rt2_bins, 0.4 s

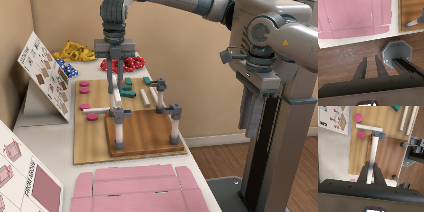R 619 81 196, 0 -5 -100, -100 0 0, 19. L 313 449 221, 0 0 -100, -2 -100 0, 31. Base. Camera 714 1100 640, -21 -87 -45, -97 22 4

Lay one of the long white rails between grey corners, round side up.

0 129 127 124 128 128 128 255 128 128 128 128 128 128 194 128 128 128
